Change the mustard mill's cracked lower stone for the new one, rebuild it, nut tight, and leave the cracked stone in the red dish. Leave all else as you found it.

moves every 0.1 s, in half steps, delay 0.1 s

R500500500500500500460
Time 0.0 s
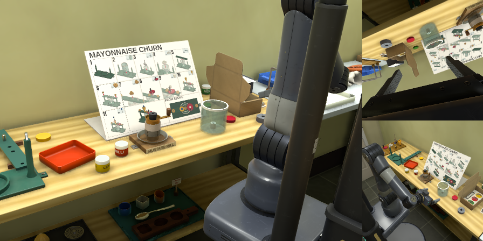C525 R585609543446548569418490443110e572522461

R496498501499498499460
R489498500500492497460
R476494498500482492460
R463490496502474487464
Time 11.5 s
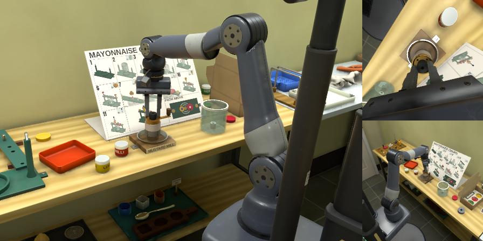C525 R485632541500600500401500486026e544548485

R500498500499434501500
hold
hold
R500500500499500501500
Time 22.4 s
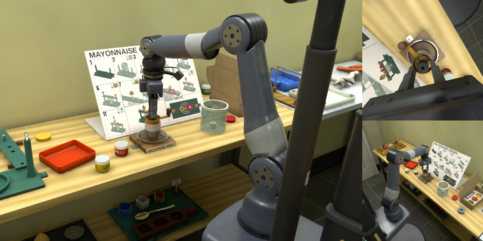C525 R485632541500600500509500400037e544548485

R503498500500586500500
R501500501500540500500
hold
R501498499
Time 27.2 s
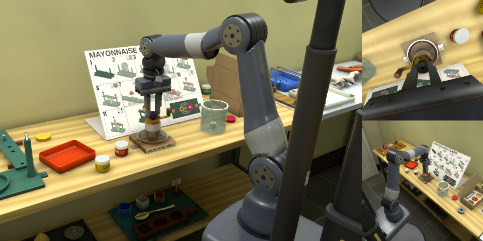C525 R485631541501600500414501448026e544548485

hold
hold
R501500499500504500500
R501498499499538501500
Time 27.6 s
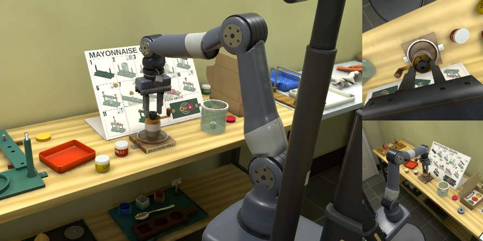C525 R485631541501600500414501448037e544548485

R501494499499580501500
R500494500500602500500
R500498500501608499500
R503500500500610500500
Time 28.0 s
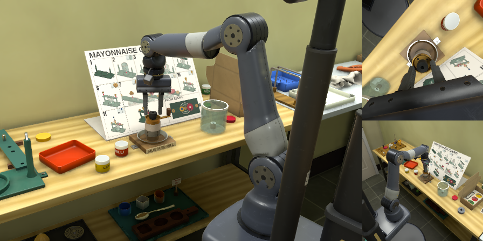C525 R485630541500600500400500495037e544548485

R503500500500610500500
R503500500500610500500
R501500499499608499500
R501498499499608499500
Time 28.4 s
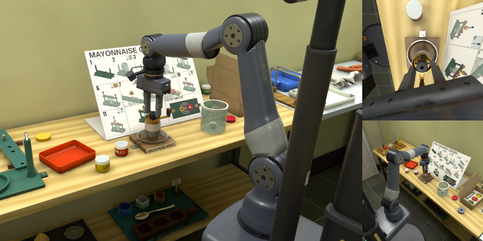C525 R485631541500600500429500570037e544548485

R500500500500610500500
R501500499500610500500
R503498500500610500500
R503498500500610500500
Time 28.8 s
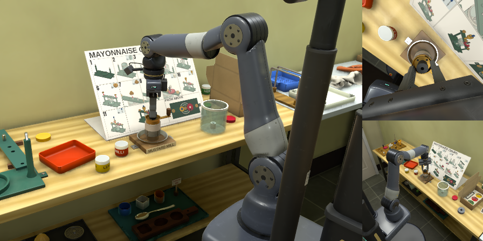C525 R485631541500600500503500600037e544548485

R501500499499608499500
R500500500499608499500
R501500501500610500500
R503500500501610499500
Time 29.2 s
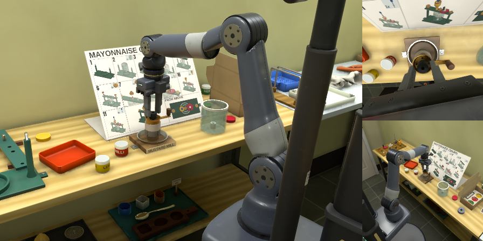C525 R485631541500600500575500566037e544548485

R501498499500610500500
R501498499500608500500
R503500500500608500500
R501500499500608500500
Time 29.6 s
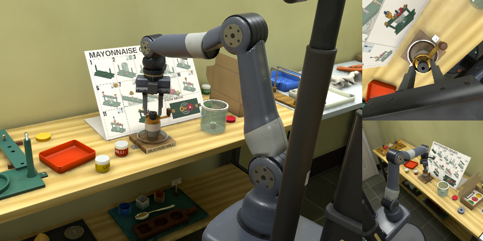C525 R485631541500600500599500489037e544548485

R501500499500608500500
R500498500500610500500
R501500501500610500500
R503500500500610500500
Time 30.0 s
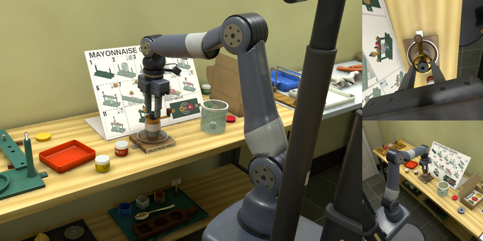C525 R485631541500600500560500420037e544548485

R501500499500608500500
R501498499500610500500
R501500499500606500500
R503500500500572500500
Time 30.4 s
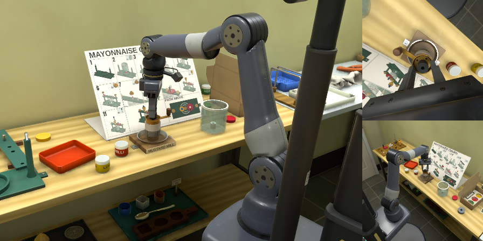C525 R485631541500600500482500402037e544548485

R501498501500528500500
hold
R501498499500500500480
R501500499
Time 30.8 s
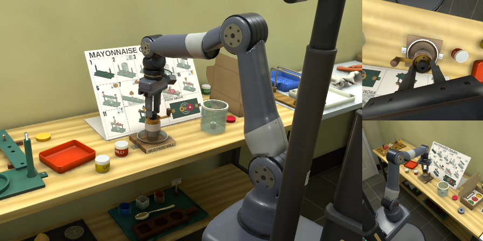C525 R485631541500600500451500413037e544548485

hold
hold
R501500501500496500500
R501500501500462500500
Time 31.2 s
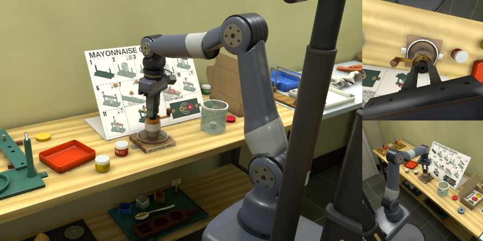C525 R485631541500600500451500413026e544548485

R501498501500420500500
R501498501500398500500
R501498501500390500500
R501498501500388500500
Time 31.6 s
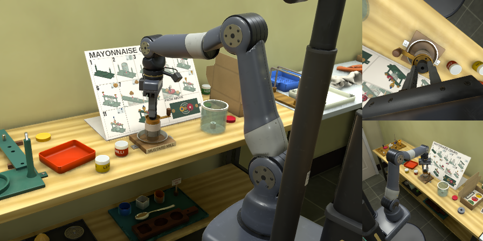C525 R485631541500600500498500400026e544548485

R501498501500388500500
R501498501499390501500
R501498501499388501500
R501498501501390501500
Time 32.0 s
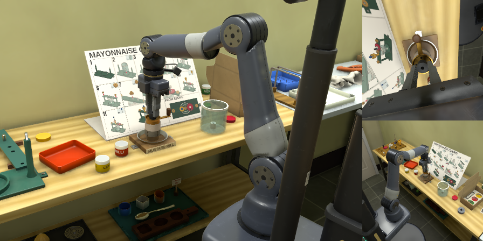C525 R485631540500600500572500431026e544548485

R501496501501388501500
R500496503500390500500
R500496503500390503500
R500496503500390503500
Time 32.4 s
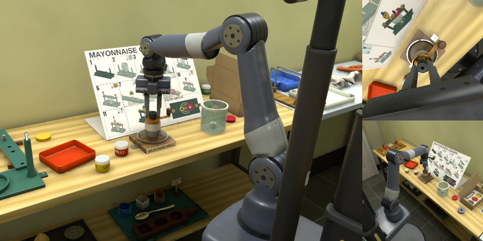C525 R485631540501600500600499506026e544548485

R500496503500392503500
R500496503500390503500
R500496503500390503500
R499496501500390503500
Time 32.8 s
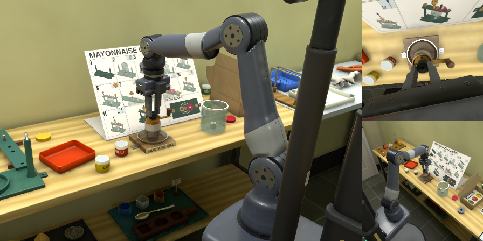C525 R485631540501600500563500577026e544548485

R499496501500390503500
R499494501500390503500
R499494501499390501500
R499494501499390501500
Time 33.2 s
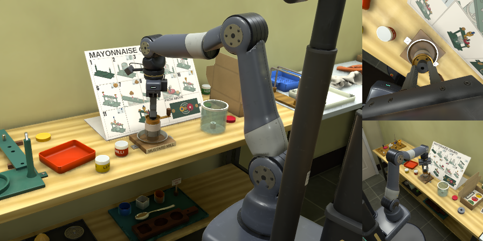C525 R485631541501600501486500599026e544548485

R499494501499390501500
R499494501499392501500
R500494500499390501500
R500494500499390501500
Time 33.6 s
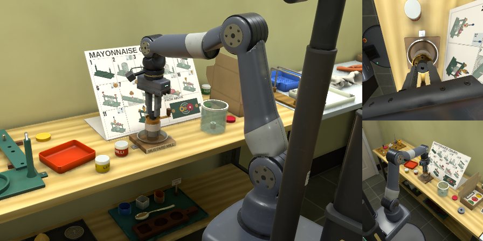C525 R485631541500600500418500557026e544548485

R500494500499390501500
R500492500499390501500
R500492500500392503500
R500492500500428503500
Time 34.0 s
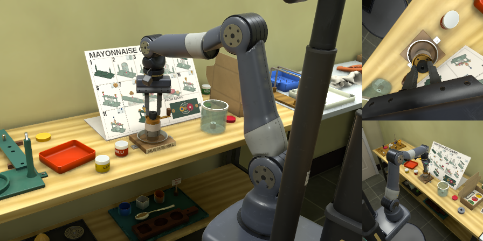C525 R485631541501600500402500479026e544548485

R500492500501472501500
R500492500501494501500
hold
R501498499500500500500
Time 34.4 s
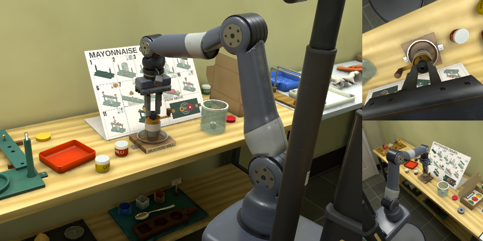C525 R485631541501600500414501448026e544548485

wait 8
R501498499500500500511
hold
hold
hold
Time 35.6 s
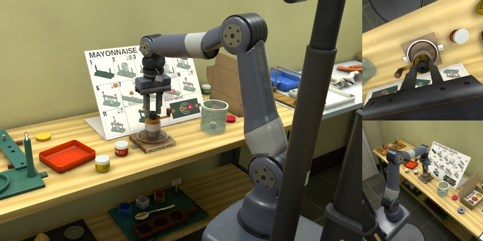C525 R485631541501600500415501448036e544548485

R501498501499522501500
R501496501500564503500
R503496500500596500500
R501496499500608500500
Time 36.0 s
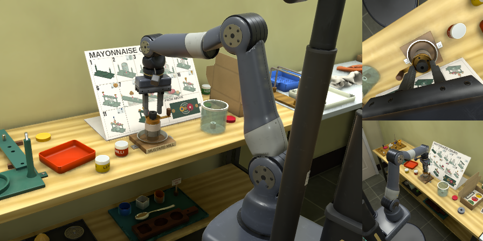C525 R485631541500600500405500468037e544548485

R500498500501610499500
R501500499499608499500
R503500500499608499500
R503500500500610500500
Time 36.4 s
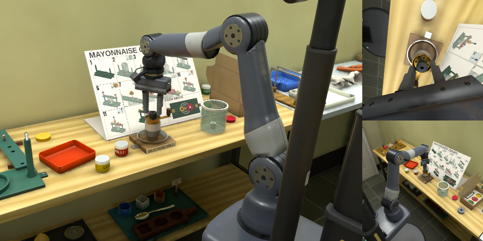C525 R485630541500600500412500547037e544548485

R501500499500610500500
R501500499500608500500
R501500501501610499500
R501498501499610499500
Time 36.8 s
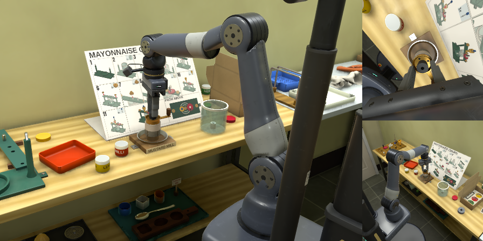C525 R485631541500600500475500597037e544548485

R501498499500608500500
R501500499500608500500
R501500499500610500500
R501500501500610500500
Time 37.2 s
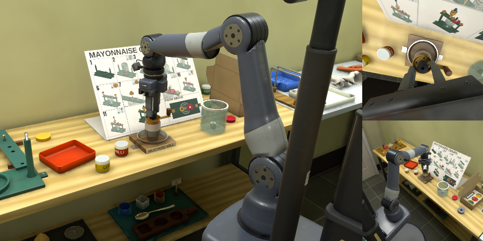C525 R485631541500600500553500585037e544548485

R503498500500610500500
R501498499500610500500
R501500499500610500500
R501500499500610500500
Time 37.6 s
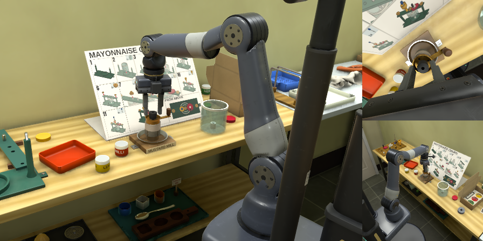C525 R485631541500600500598500518037e544548485

R503500500500610500500
R501500501500608500500
R500500500500608500500
R501498499500608500500
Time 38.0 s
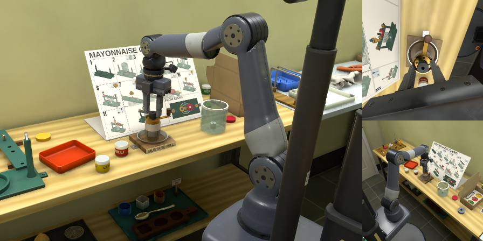C525 R485631541500600500580500440037e544548485

R501498499500608500500
R503500500500612500500
R503500500500610500500
R501500499500608500500
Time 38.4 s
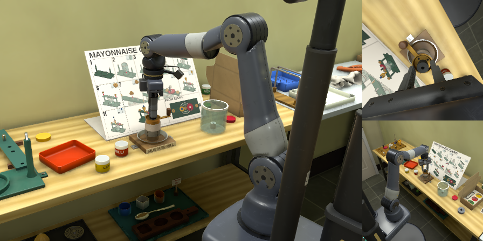C525 R485631541500600500511500401037e544548485

R500498500500588500500
R500498500500548500500
hold
R503500500
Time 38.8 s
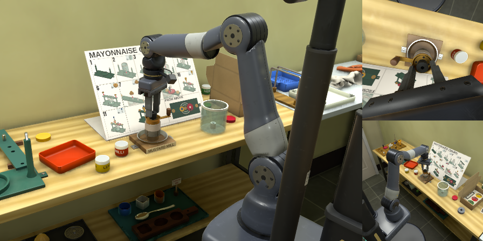C525 R485631541500600500452500412037e544548485

R503500500500498500480
hold
hold
hold
